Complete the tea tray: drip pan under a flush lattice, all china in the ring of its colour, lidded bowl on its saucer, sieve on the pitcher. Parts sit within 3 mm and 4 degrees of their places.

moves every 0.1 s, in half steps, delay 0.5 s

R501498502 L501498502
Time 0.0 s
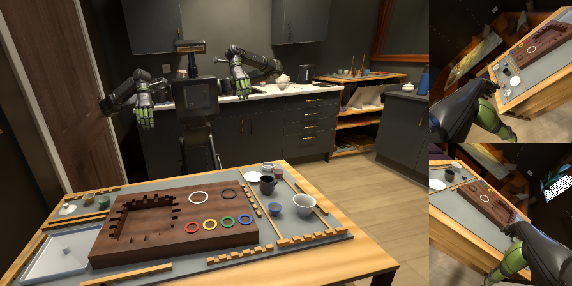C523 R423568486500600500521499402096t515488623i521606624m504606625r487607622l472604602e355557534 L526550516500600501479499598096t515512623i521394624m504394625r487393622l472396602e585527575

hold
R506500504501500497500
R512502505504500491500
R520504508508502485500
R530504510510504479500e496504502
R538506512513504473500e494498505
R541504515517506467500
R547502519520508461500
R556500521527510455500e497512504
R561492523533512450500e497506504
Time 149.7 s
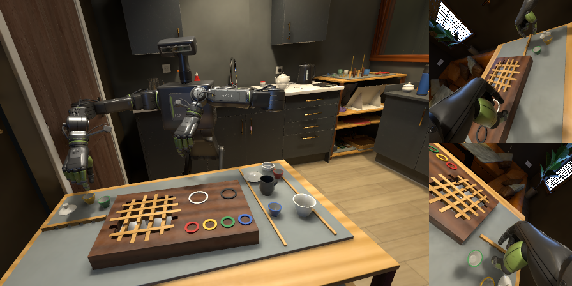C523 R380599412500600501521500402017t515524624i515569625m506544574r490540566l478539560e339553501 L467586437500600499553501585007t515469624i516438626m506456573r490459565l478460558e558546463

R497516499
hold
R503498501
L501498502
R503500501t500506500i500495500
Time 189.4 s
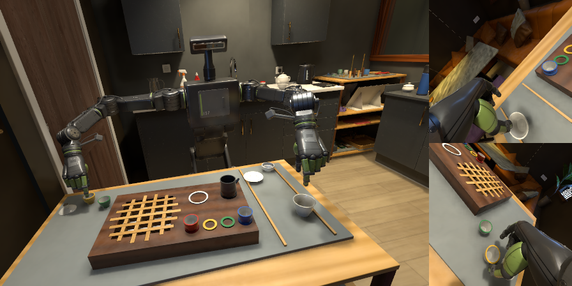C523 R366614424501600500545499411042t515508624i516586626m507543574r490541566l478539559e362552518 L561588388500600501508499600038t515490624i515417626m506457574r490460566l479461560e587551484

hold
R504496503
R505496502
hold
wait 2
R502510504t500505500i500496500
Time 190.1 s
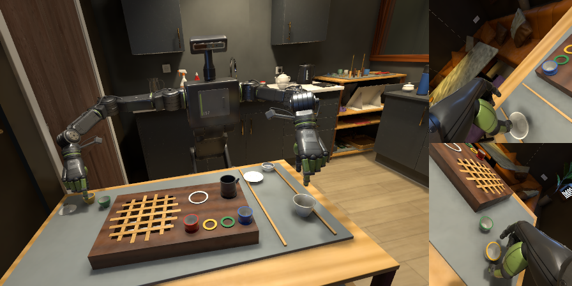C523 R365616425501600500545499411042t515508624i516586626m507543574r490540566l478539559e362552518 L561588388500600501508499600038t515490624i515417626m506457574r490460566l479461560e587551484

R504524503501502502500
R503526501t500505500i500496500
R501522502500500500500t500504500i500496500
R500512504t500503500i500496500
Rt500503500i499495500
Rt500503500i499495500
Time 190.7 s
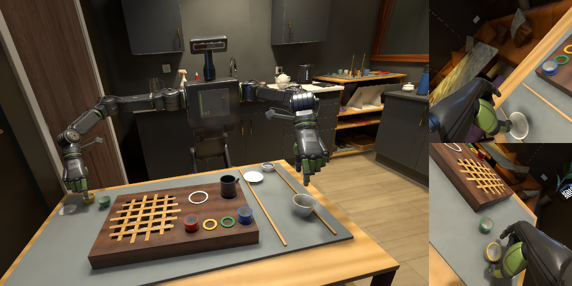C523 R366617425501600500545500411041t515508624i516585626m507543574r490541566l478539559e362552518 L561588388500600501508499600038t515490624i515417626m506457574r490460566l479461560e587551484

Rt500504500i500494500
Rt500504500i500494500
Rt500504500i500494500
Rt500499500i500498500
Rt500504500i501494499r500500499
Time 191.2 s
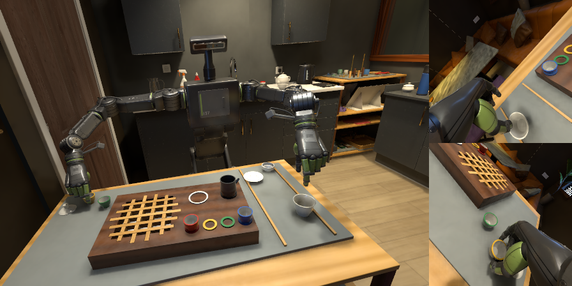C523 R366623425500600500544500410031t515515624i515578626m507543574r490541566l478539559e363552516 L561588388500600501508499600038t515490624i515417626m506457574r490460566l479461560e587551484

Rt500509499i501490498m500500497r500500497l501500497
R501494502t501510498i501491498
R503482501t501511498i501490498m500500497r500500497
R504464500m500500497r500500497l501501497
R520448495m500500497
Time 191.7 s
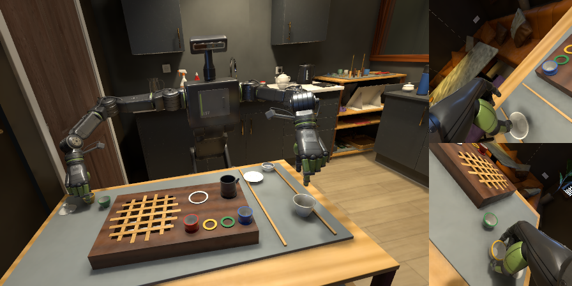C523 R366623425500600500544500410025t515518625i515572626m507543574r490541566l478539559e363552516 L561588388500600501508499600038t515490624i515417626m506457574r490460566l479461560e587551484

R540440486500502500500m500500497r500500497
R563442475500506500500m500500497r500500497l500500498
R579448467500506500500
R588454465500506500500m500500497r500501497l500500498
R591460463500506500500
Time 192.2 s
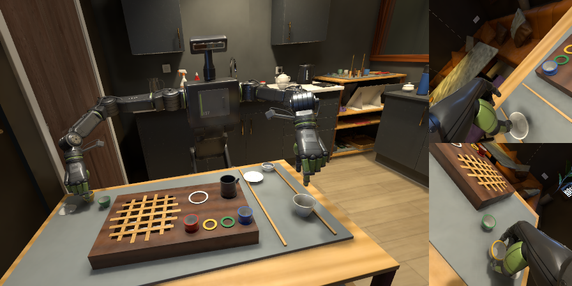C523 R366620424500600500544500410023t515519624i515571626m507543571r490540563l479539557e362552517 L561588388500600501508499600038t515490624i515417626m506457574r490460566l479461560e587551484

R591466463500508500500e513498451
R593468462500508500500m500501498r499501499l500501499e517494444 Le501496497
R593472462500506500500
R595476461500506500500
R595478461497508499500m500501500r500501499l500501499
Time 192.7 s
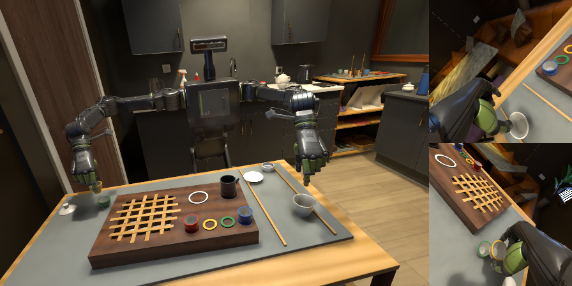C523 R384605417500600500540500408023t515519624i515571626m507543566r491540558l479540553e363552513 L561588388500600501508499600038t515490624i515417626m506457574r490460566l479461560e587551484

R595478461497508499500
R593480462500508500500
R595482461500508500500
R595486461500506500500
R596488463500506500500e560466432 Le498500496
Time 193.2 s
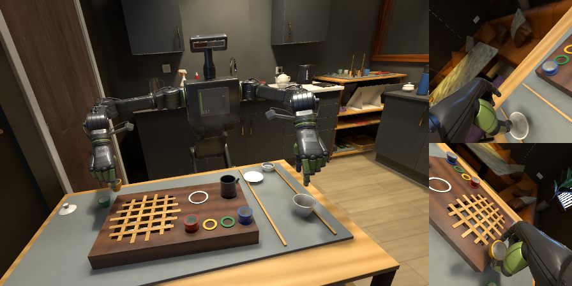C523 R409597406500600501534501406024t515519624i515571626m507544563r490542556l479541551e369552498 L561588388500600501508499600038t515490624i515417626m506457574r490460566l479461560e587551484

R595490461498508501500e566460435
R595488461498508501500
R596498463500506500500
R593498462497506499500
R595506461498508501500
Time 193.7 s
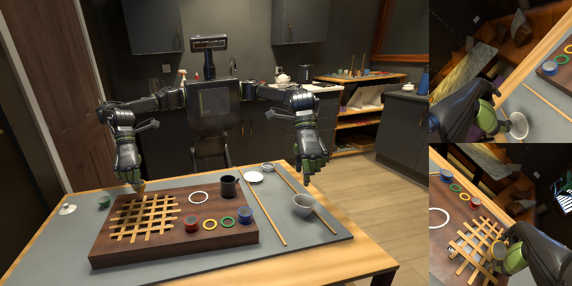C523 R435593395500600501527500404024t515519624i515571626m507545563r490543556l478542550e381553478 L561588388500600501508499600038t515490624i515417626m506457574r490460566l479461560e588551484

R595510461500508500500
R593518462500506500500
R588526465497506499500e600510467
R575538471497506499500e589516477
R556548478498504501500e578524485
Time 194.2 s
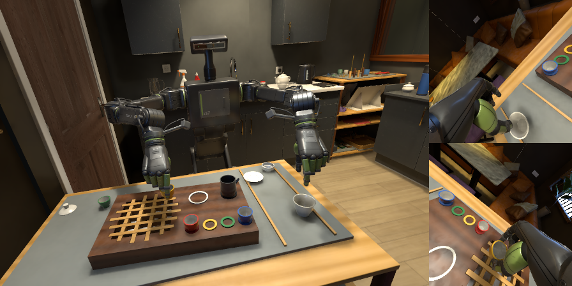C523 R461592384500600500521500402024t515519624i515571626m507545563r490543556l478542550e401548462 L561588388500600501508499600038t515490624i515417626m506457574r490460566l479461560e587551484

R529546487498502501500e548524494
R512532496
R500514500
hold
hold
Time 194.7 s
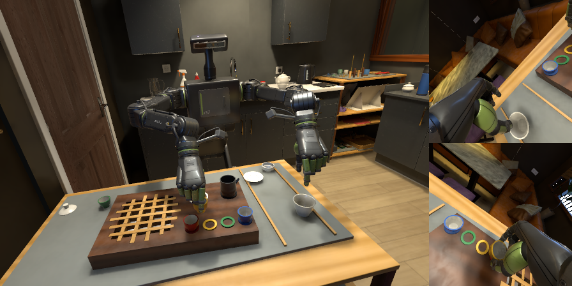C523 R486599373500600500514500401024t515519624i515571626m507545563r490543556l478542550e428550453 L561588388500600501508499600038t515490624i515417626m506457574r490460566l479461560e588551484

hold
hold
hold
R496498504
hold
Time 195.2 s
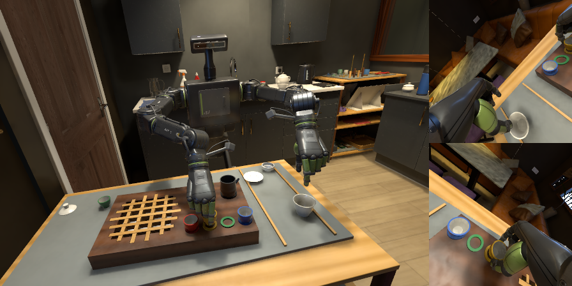C523 R490606371500600500513500401024t515519624i515571626m507545563r490543556l478542550e434554452 L561588388500600501508499600038t515490624i515417626m506457574r490460566l479461560e588551484

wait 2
R499498503
R501502502
R500506500
R500506500
R499506503500500500500
R500508504
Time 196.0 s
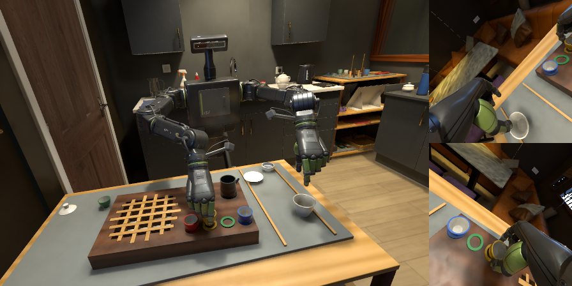C523 R490607371500600500514500401024t515519624i515571626m507545563r490543556l478542550e433554452 L561588388500600501508499600038t515490624i515417626m506457574r490460566l479461560e588551484

R499508503
hold
R499498503
hold
hold
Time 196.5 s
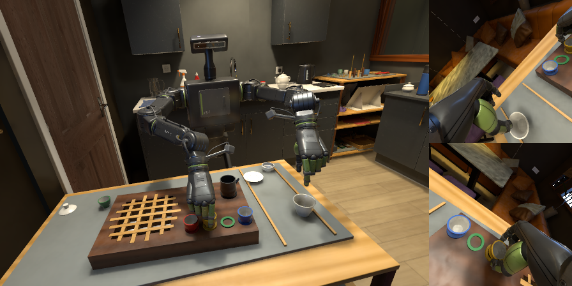C523 R490609371500600500513500401024t515519624i515571626m507545563r490543556l478542550e434555452 L561588388500600501508499600038t515490624i515417626m506457574r490460566l479461560e588551484

hold
hold
hold
R499496503t500508499i501492499
Rt500503500i500497500
Rt500499500i500501500
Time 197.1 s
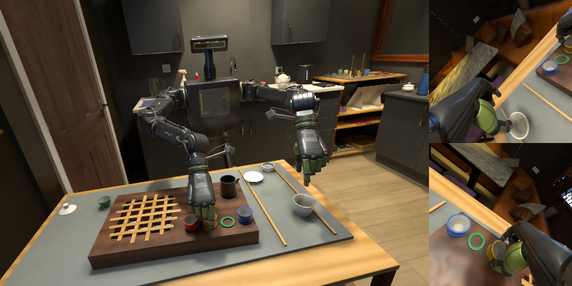C523 R490609371500600500513500401024t515519624i515571626m507545563r490543556l478542550e434555452 L561588388500600501508499600038t515490624i515417626m506457574r490460566l479461560e588551484

Rt500497500i500502500
Rt500495500i500504500
Rt500486500i500516500m500499504r500500503l500499503
Rt500477500i500526499m500499506r500499503
R499494503t500476498i500525498m500500506r500498507l501498506
R499480503t500485498i500516498m500500506r500500504l500499503
R503462505t500494499m500499505r500499503
R508440516r500500502l500500502
R516428532500498500500m500500502
R531436556500494500500r500500502
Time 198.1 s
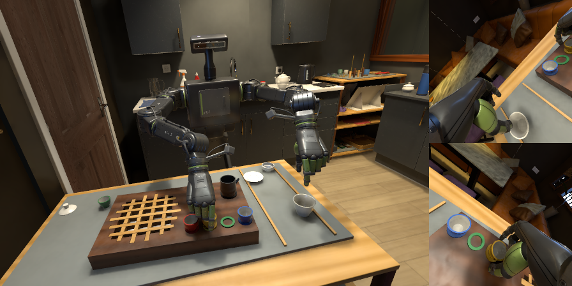C523 R490609371500600500513500401047t515504625i515588626m507544566r490542558l478541553e434555452 L561588388500600501508499600038t515490624i515417626m506457574r490460566l479461560e588551484

R544454579502490499500r500500502l500500502
R551472588502488499500e487476505
R554488594500488500500l501500501e494484501
R555502596501490502500r500499501e504496500
R554506594502490499500
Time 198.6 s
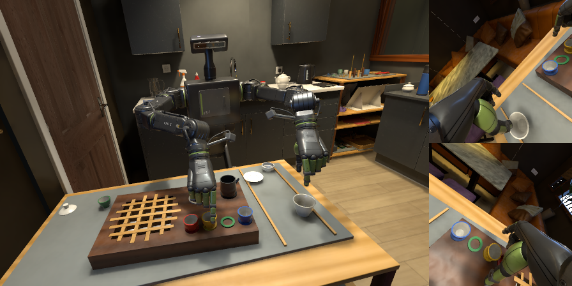C523 R492598374500600500514500401070t515489623i515604624m507543573r490541563l478540557e432550452 L561588388500600501508499600038t515490624i515417626m506457574r490460566l479461560e588551484

R552520595503488501500
R555516591500488500500
R553526592502490499500
R552530590502490499500
R551536588500488500500e540514495
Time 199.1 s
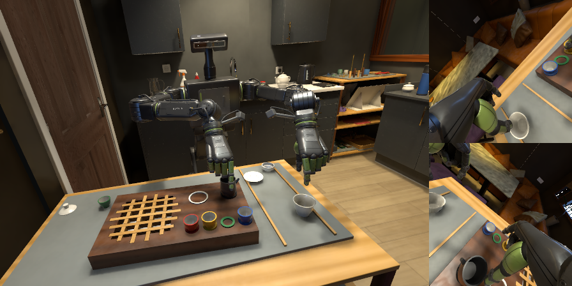C523 R505591398500600499524499403070t515489623i515604624m507544574r490541566l479540559e428545453 L561587388500600500508500600038t515490624i515417626m506457574r490460566l479461560e588551484

R548540586500490500500e543516496
R547544584502490499500e547522499
R545554580502490499500e547532501
R540556570500492500500e548534503
R530556554500494500500
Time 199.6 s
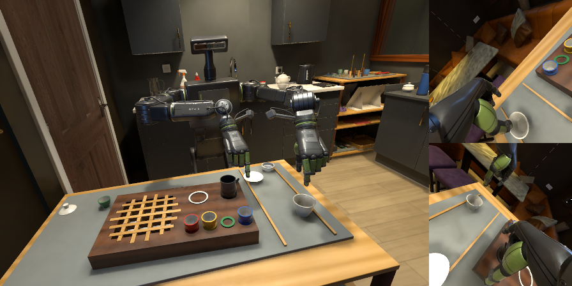C523 R520598423500600500534500406070t515489623i515604624m507544574r490540566l479540559e434548452 L561588388500600501508499600038t515490624i515417626m506457574r490460566l479461560e587552484

R517548534500496500500
R507532514
R501518506
hold
hold
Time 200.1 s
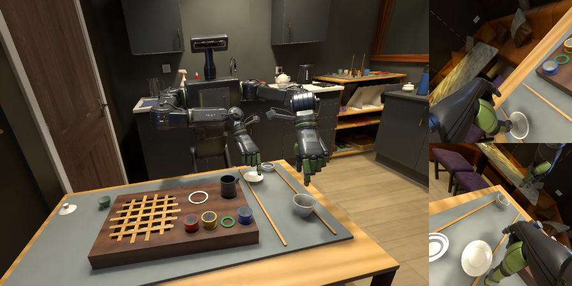C523 R533612445500600500542500409070t515489623i515604624m507544574r490540566l479540559e447554452 L562588388500600501508499600038t515490624i515417626m506457574r490460566l479461560e588551484

hold
hold
hold
R496498500
hold
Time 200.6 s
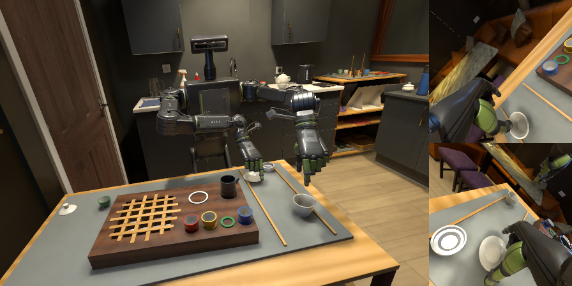C523 R536621449500600500544500410070t515489623i515604624m507544574r490540566l479540559e451560453 L562588388500600501508499600038t515490624i515417626m506457574r490460566l479461560e587551484

R497498499
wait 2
R497510504t500504501i500495501
R496520504499498498500
R496522502t500507501i500493501
R498518501t500505500i500494500
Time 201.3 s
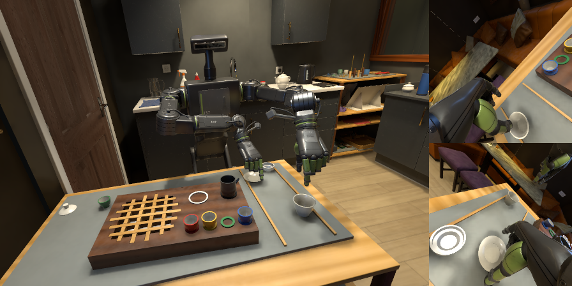C523 R535621449500600500544500410070t515489623i515604624m507544574r490540566l479540559e450560453 L562588388500600501508499600038t515490624i515417626m506457574r490460566l479461560e587551484

R498510501t500504500i500495500
Rt500504500i500496500
Rt500502501i500498501
Rt500507501i500493501m500500498r500501498l500500499
Rt500509501i501491501m500500497r500500497l500500497
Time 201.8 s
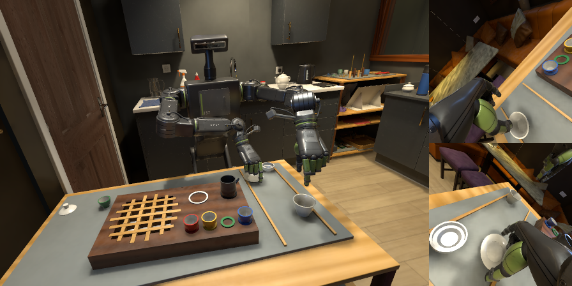C523 R535625449500600500545499410060t515495625i515597625m507544574r490540566l479540559e450562453 L562588388500600501508499600038t515490624i515417626m506457574r490460566l479461560e587551484

Rm500500497r500500497
Rm500500497r500500497
R499496503m500500497r500500497l501501498
R499484503m500500497r500500497l501501498
R498468501e501474497
R491444496i500492501m500500497r500500497l500500498e491464496
R484428490e479460495
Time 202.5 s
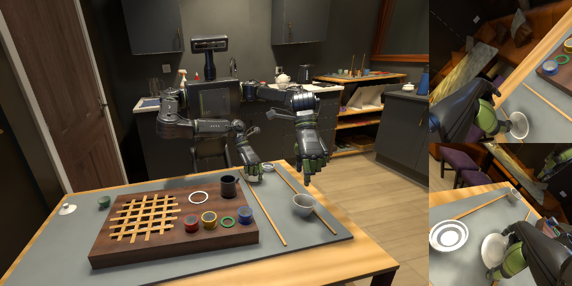C523 R535626449500600500545499411055t515498625i515593626m507544571r490540563l479540557e450563453 L562588388500600501508499600038t515490624i515417626m506457574r490460566l479461560e587551484

R470420480500502500500e466454495
R455420469t501508501m500500497r499501498l500501498
R443428459
R435440452500502500500
R431450447m500501499r500502499
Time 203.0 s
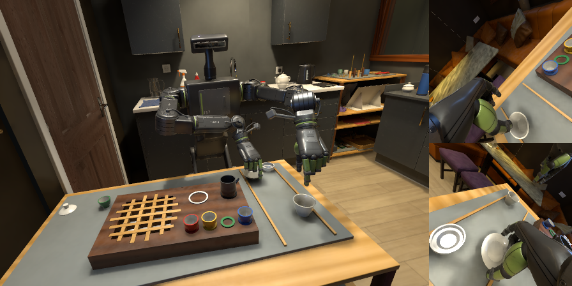C523 R534619449500600499545499410055t515498625i515593626m507544567r491540560l479541554e449559453 L562588388500600501508499600038t515490624i515417626m506457574r490460566l479461560e587551484

R428458447500502500500e428480512
R425466444e429484515
R422472443500502500500e431488519
R422482443500504500500
R424490442
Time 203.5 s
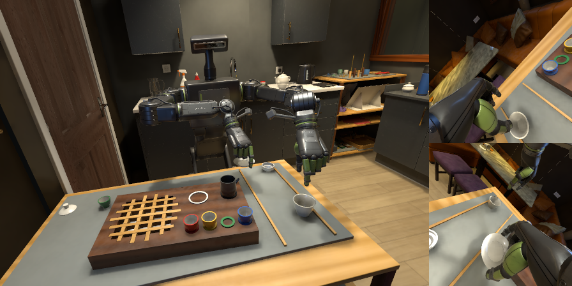C523 R522600439500600499543499410055t515498625i515593626m507544563r490541557l478542551e434548452 L562588388500600501508499600038t515490624i515417626m506457574r490460566l479461560e587551484

R423500440500502500500
R424514442500504500500
R428532447
R436546454498502501500e470522515
R454558467e480524510
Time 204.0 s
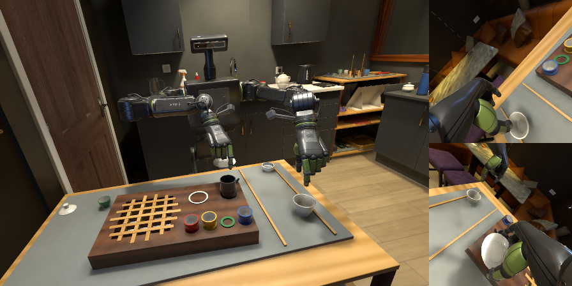C523 R502591423501600500541500409056t515498625i515593626m507545563r490542556l479542551e414544457 L561588388500600501508499600038t515490624i515417626m506457574r490460566l479461560e588551484

R476562483e495524503
R490552494e500524500 Le498504496
R497532499
R501514502
hold
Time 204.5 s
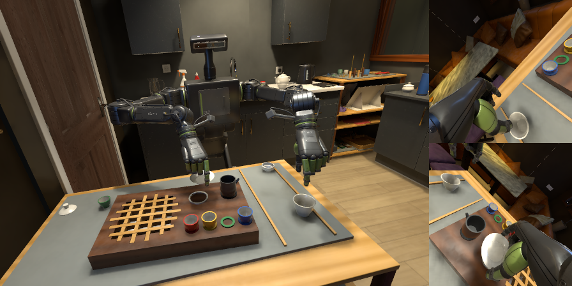C523 R482598407500600500539500408056t515498625i515593626m507545563r490542556l479542551e401549462 L561588388500600501508499600038t515490624i515417626m506457574r490460566l479461560e588551484

hold
hold
hold
R502496504
R504496504
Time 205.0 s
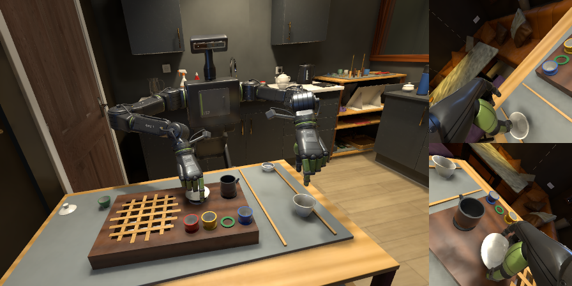C523 R478610404500600500539500408056t515498625i515593626m507545563r490542556l479542551e400554463 L561588388500600501508499600038t515490624i515417626m506457574r490460566l479461560e588551484

hold
hold
hold
R498498501
R498502501
R498506501501500502500
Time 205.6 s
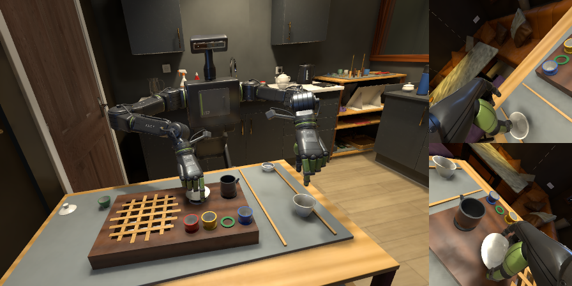C523 R479610405500600500539499408056t515498625i515593626m507545563r490542556l479542551e400554463 L561588388500600501508499600038t515490624i515417626m506457574r490460566l479461560e587551484

R500508500
R501508502
R502508504
R502506504
hold
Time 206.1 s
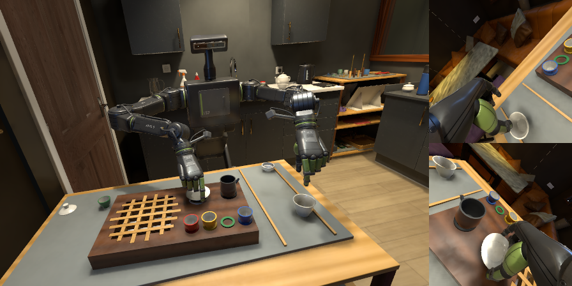C523 R479610404500600500539499408056t515498625i515593626m507545563r490542556l479542551e400554463 L561588388500600501508499600038t515490624i515417626m506457574r490460566l479461560e587551484

hold
Rt501506501i500494501
R501498502t500502500i500498500
Rt500499500i500501500
Rt500497500i500503500
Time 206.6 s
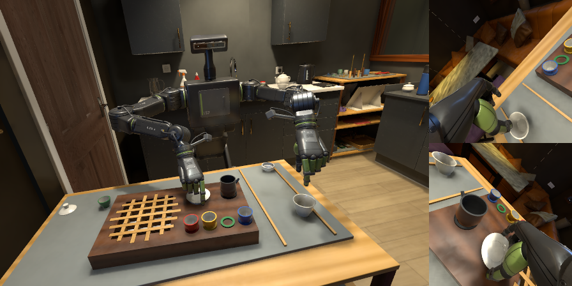C523 R479613404500600500539500408056t515498625i515593626m507545563r490542556l479542551e401555463 L561588388500600501508499600038t515490624i515417626m506457574r490460566l479461560e588551484

Rt500495500i500505500
R499496503t500493499i500508499m500499505r500500503l500499501
R499482503t500496499m500499506r500499504l500498505
R493468504m500500506r500500505l500499504
R471462505498498501500m500500506r500500504l500499503
R445460510498496501500m500500505r500500503l500500502
R421466513500492500500m499499504
R407474516502490499500r500500502l500500502e433488554
